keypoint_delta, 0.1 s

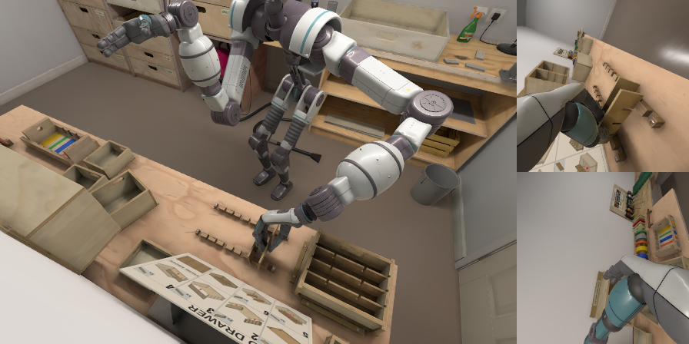R -377 311 741, -3 -8 -100, -95 32 1, 119, tips 21 -14 152, 30 130 154, 6 130 155. L 52 780 326, -25 82 -51, 90 0 -45, 0, tips 22 -48 153, 30 -69 155, 6 -68 154. Base. Camera 849, 2 77 64, 100 -3 0

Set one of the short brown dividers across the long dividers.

R500500500t500500500 L500461500496500502504500498t502483494i499511495m500507497 B500500500
